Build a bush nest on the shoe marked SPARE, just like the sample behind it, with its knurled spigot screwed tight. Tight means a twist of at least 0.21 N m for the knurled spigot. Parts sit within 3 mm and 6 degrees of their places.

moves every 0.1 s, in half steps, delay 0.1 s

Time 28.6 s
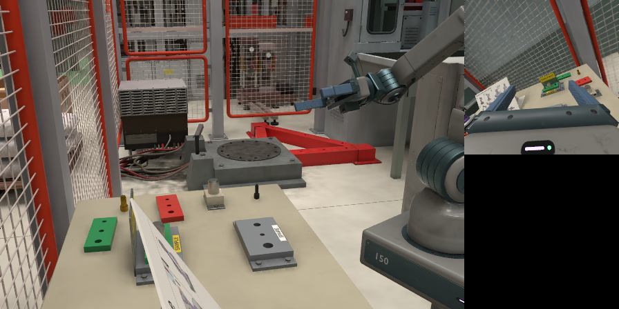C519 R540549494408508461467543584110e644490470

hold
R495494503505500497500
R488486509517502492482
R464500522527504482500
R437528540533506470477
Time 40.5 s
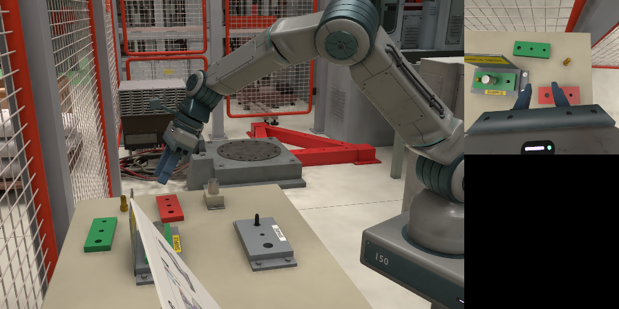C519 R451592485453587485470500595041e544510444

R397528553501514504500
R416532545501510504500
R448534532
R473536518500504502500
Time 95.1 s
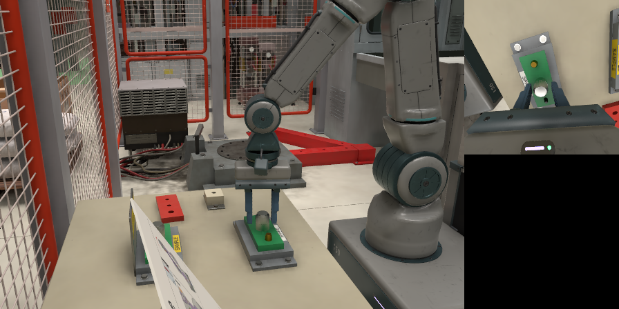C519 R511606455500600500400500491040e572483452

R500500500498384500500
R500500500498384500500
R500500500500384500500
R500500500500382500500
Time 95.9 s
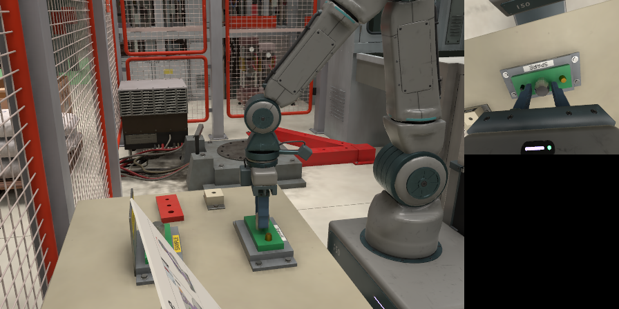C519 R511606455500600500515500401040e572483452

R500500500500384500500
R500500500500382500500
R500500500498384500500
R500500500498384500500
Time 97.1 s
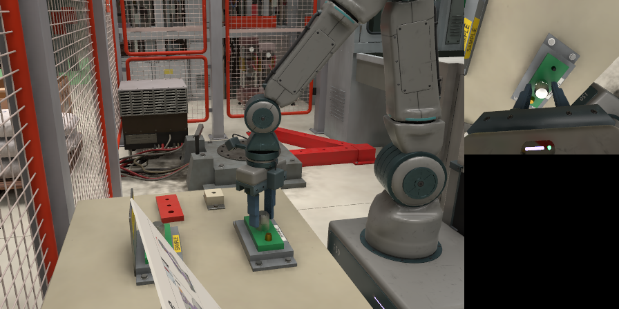C519 R511606455500600500562500578040e572483453

hold
R500498500500500500460
hold
hold
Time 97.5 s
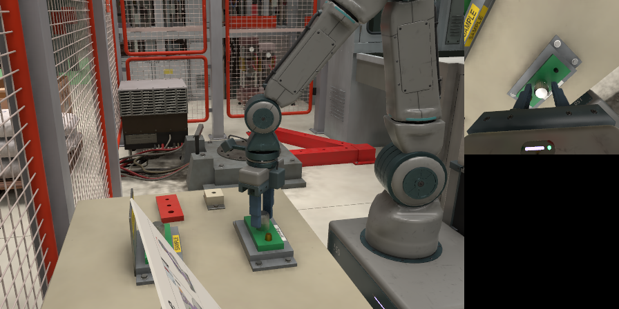C519 R511606455500600500555500584029e572483453

hold
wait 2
R500500500500536500500
R500500500500574500500
R500500500502600500500
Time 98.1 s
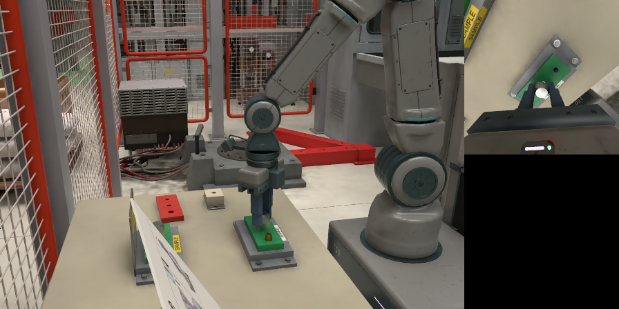C519 R511606455500600500561500579028e572483453

R500500500502610500500
R498500500502614500500
R498500500502616500500
R498500498502616498500
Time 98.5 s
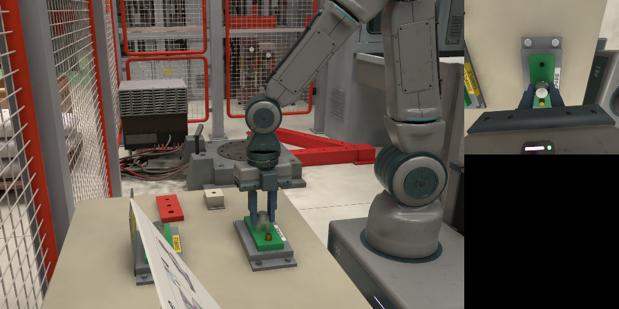C519 R511606455500600500598500517028e572483453

R498500498502616498500
R496500499500616498500
R496500499500616500500
R496500501500616500500
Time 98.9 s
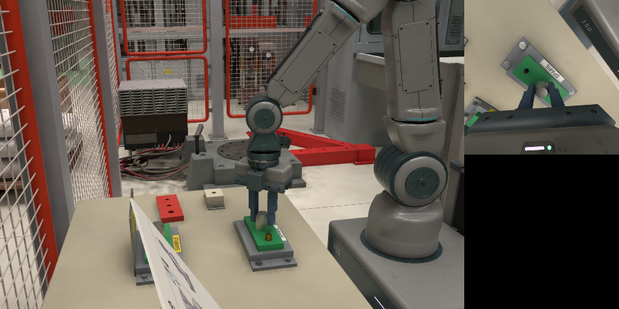C519 R512606455500600500581500441028e572483453

R494498501500616500500
R494498501500618500500
R494498501500618500500
R494498501500616500500
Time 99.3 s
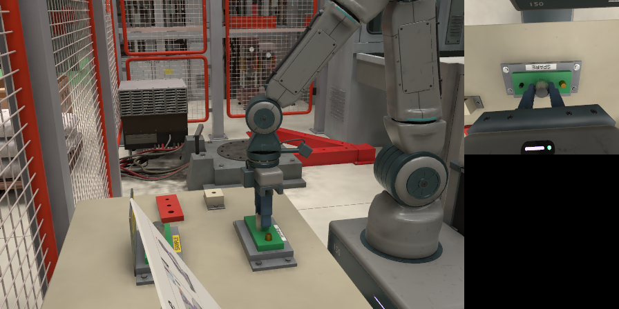C519 R512606455500600500513500401028e572483452

R495498503502616500500
R495498503502616502500
R495498503502616502500
R495498503504616499500
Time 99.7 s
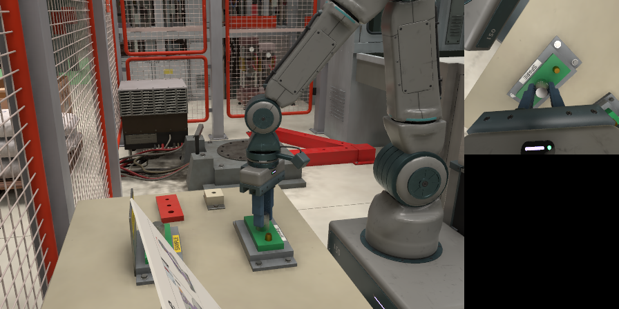C519 R512606454500600499438500422028e572483452

R495498505504616499500
R495498505504616499500
R497498505502616500500
R497498505502618500500
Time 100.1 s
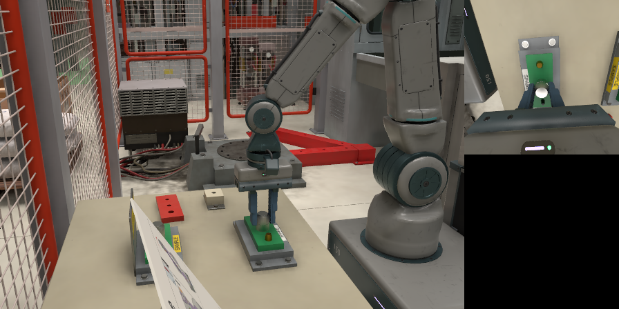C519 R512606454500600499400500491028e572483452

R497498505502618498500
R497498505502616498500
R499498504502612498500
R499498504502600498500
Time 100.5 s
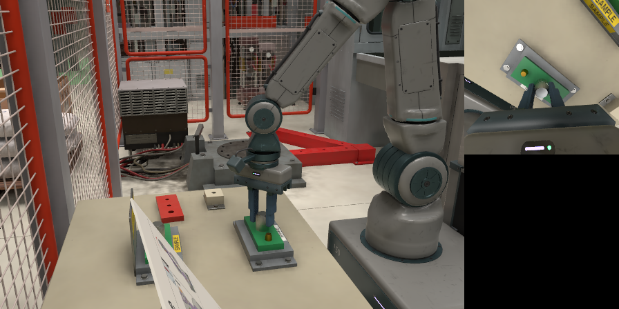C519 R511606454499600500425500566028e572483452

R499498504502582498500
R499498504500550498500
R499498504500520500500
hold
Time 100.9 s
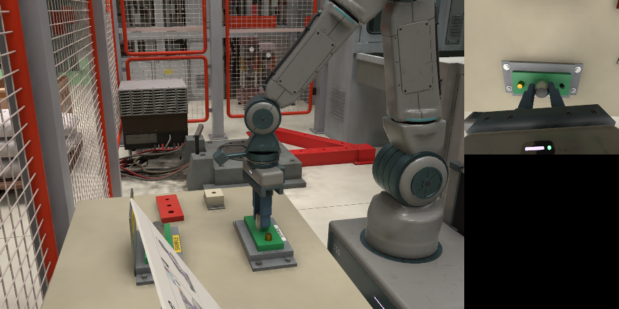C519 R511606455500600500472500596028e572483452

hold
R500498502500500500513
hold
R500498502
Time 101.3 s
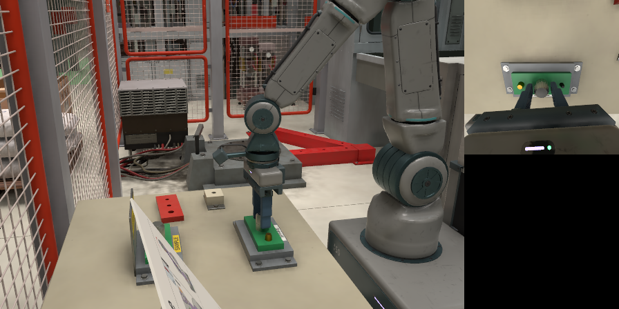C519 R511606455500600500474500597041e572483452

hold
hold
R500500500500498500500
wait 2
R500500500500466500500
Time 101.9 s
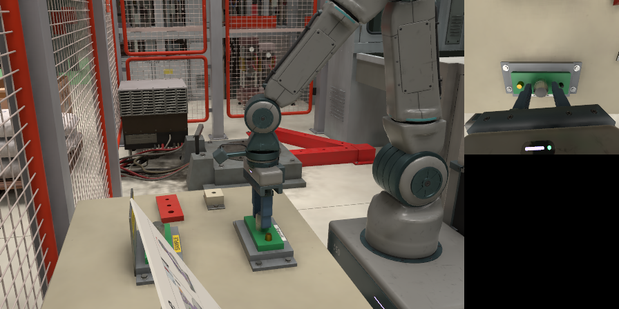C519 R511606455500600500473500596041e572483452

R500500500500432500500
R500500500500406500500
R500500500500396500500
R500500500498390500500
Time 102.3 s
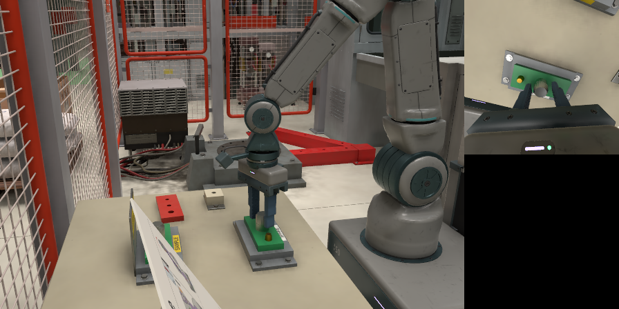C519 R511606455500600500439500579041e572483452

R500500500498390500500
R500500502498390500500
R500500500500392500500
R500500500500404500500
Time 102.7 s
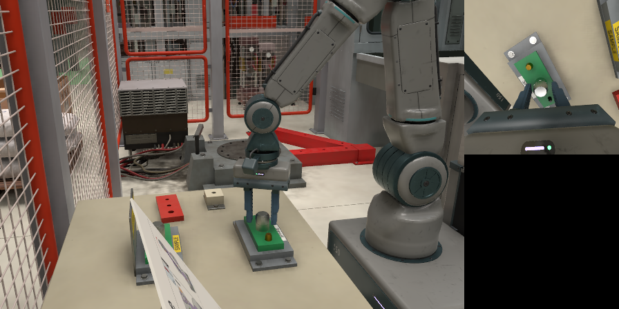C519 R511606455500600500401500515041e572483452

R500500500500424500500
R500498500500454500500
R500498500
hold
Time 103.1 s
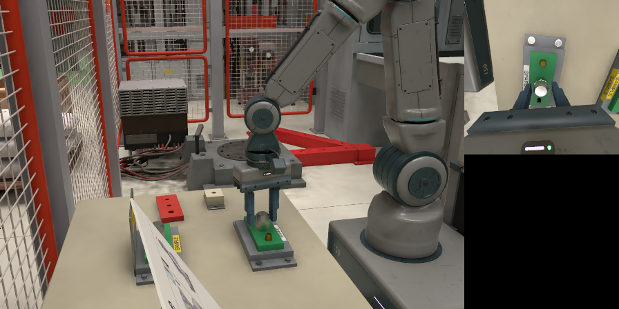C519 R511606455500600500408500462041e572483452

R500500500500502500460
hold
hold
hold
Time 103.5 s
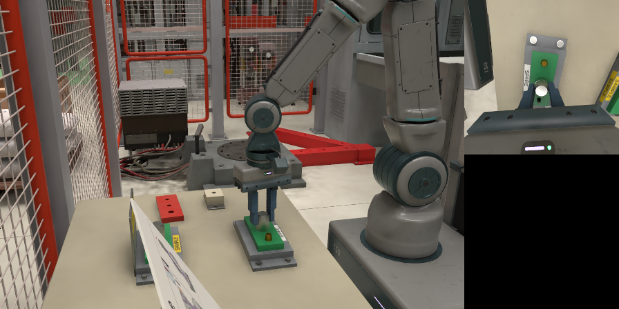C519 R511606455500600500408500461028e572483452

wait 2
R498500500500528500500
R498500500500558500500
R498500500500582500500
R498500500500588500500
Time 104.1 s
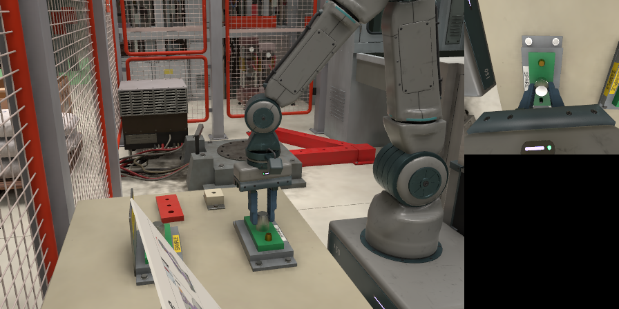C519 R511606455500600500402500478027e572483452

R498500500500582500500
R496500501500568500500
R496500499500540500500
R496500499500516500500
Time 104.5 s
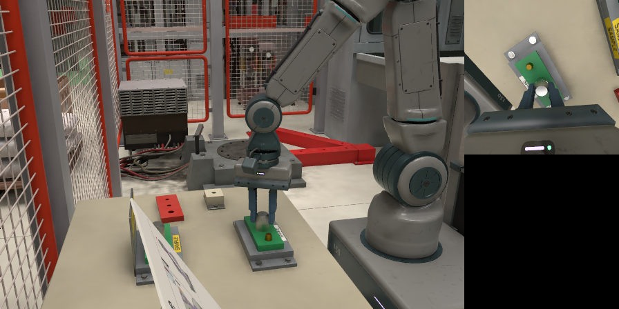C519 R512606455500600500405500532027e572483452

R496500499500504500500
hold
hold
R496500501500504500500
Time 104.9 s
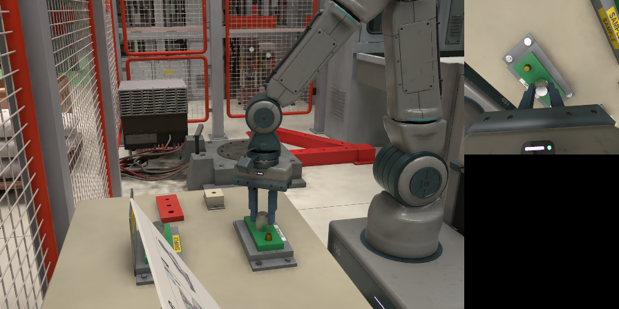C519 R512606455500600500408500539027e572483452

R496500501500508500500
R496500501500510500500
R496500501500510500500
R496500499500508500500
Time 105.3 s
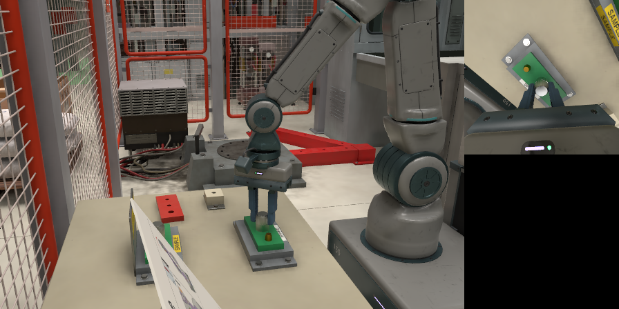C519 R512606455500600500409500542027e572483452

R496500499500506500500
hold
hold
R496500501500528500500
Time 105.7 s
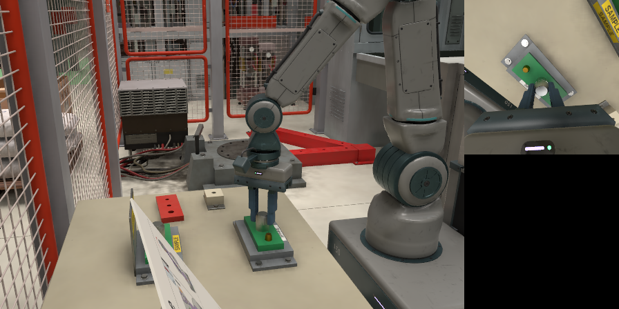C519 R512606455500600500411500546027e572483452

R496500501502556500500
R496500501502572500500
R496500501500572500500
R494500501500566500500
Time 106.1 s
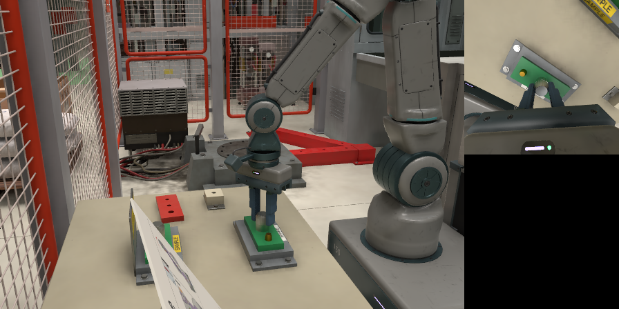C519 R512606455500600500428500570027e572483452

R496500501500560500500
R496500501500548500500
R497500503500536500500
R498500502500524500500
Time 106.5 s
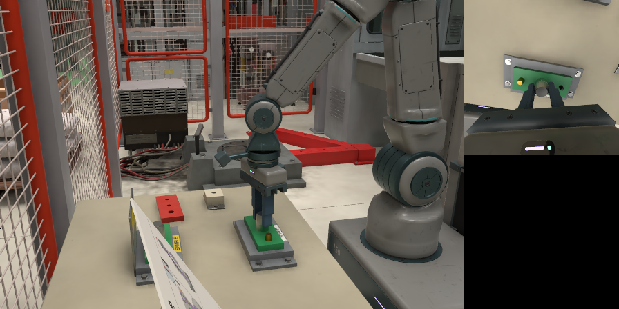C519 R511606455500600500459500591028e572483452

R498500502500518500500
hold
hold
hold
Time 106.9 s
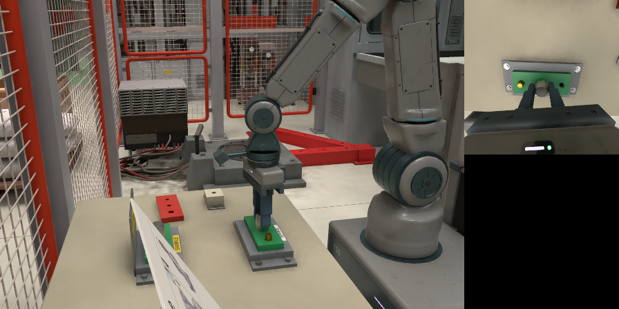C519 R511606455500600500469500595028e572483452

R498500502500504500522
hold
hold
hold
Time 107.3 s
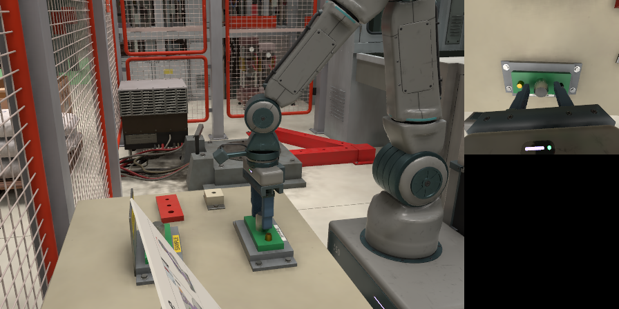C519 R511606455500600500471500596049e572483452

R500490500
R500472500
R506442501
R515410501
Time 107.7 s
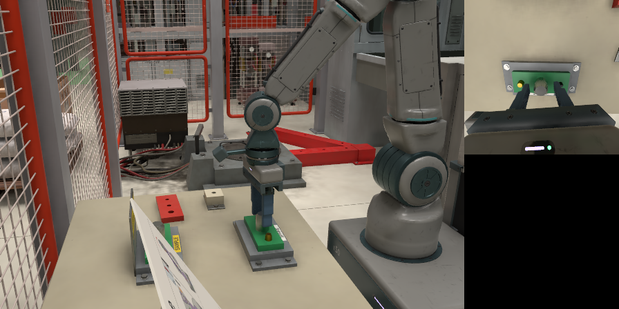C519 R511603455500600500471500596049e574483452

R525396501e600498526
R531404500e594502529
R531428500
R523452501
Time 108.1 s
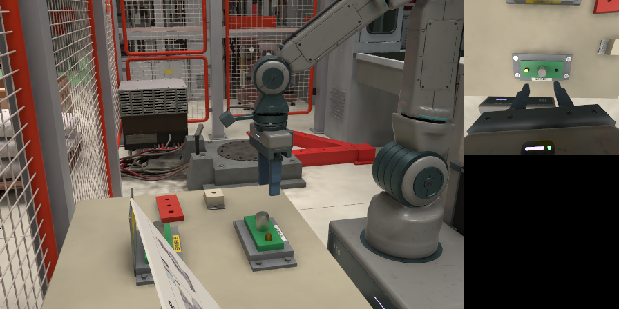C519 R515585455499600500471500596049e592483457

R514474499
hold
hold
hold
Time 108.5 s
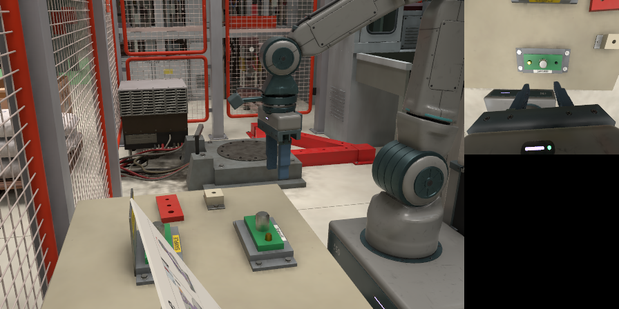C519 R519578455500600500471500596049e599483459

hold
hold
hold
hold
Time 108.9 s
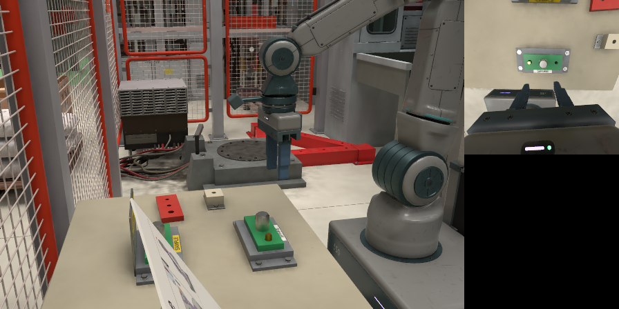C519 R519578455500600500471500596049e599483459

hold
hold
hold
hold
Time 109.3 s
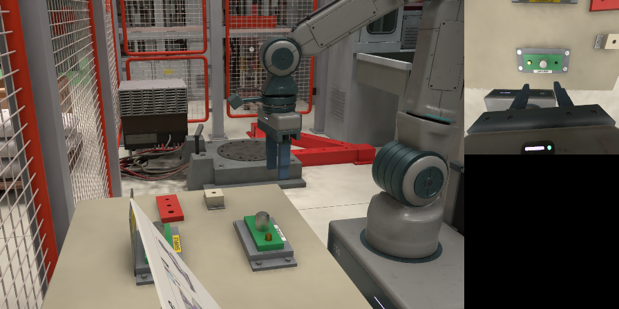C519 R519578455500600500471500596049e599483459

done
